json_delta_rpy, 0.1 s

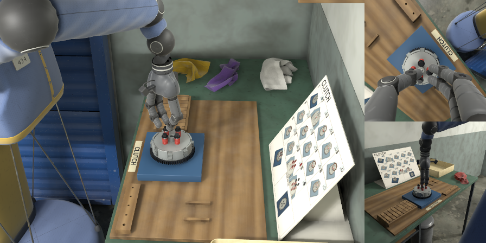R 640 -100 948, 0 0 -100, -83 56 0, 12, tips 0 -18 176, 15 17 178, -15 16 178. Base. Camera 1049 -1318 1805, -23 80 -56, 96 26 -3

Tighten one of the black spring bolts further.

{"arm": {"position": {"x": 0.3, "y": -1.7, "z": 0.6}, "rotation": {"roll": 0.0, "pitch": -0.2, "yaw": 10.2}}}
